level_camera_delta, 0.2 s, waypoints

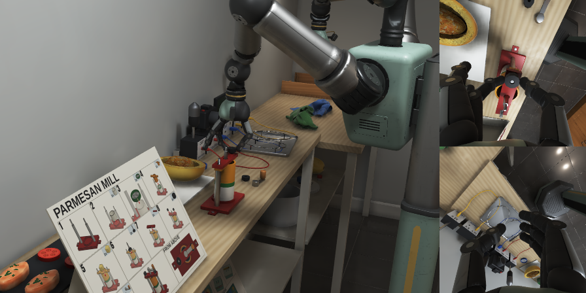R 395 377 2287, -1 100 0, 56 0 -83, 24, tips 0 -22 144, 23 20 146, 0 20 146, -23 19 146. L 64 530 1678, -1 100 0, 98 1 -18, 24, tips 0 21 144, 23 -78 145, 0 -21 147, -23 -79 145. Base. Camera 697, 1 30 95, 100 -5 0

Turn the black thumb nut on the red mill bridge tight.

R499500499500500500501t500500500i500499500m500500500r500499500 L500500499501459500499t500501500i500499500m500501500r500500500 B500500500
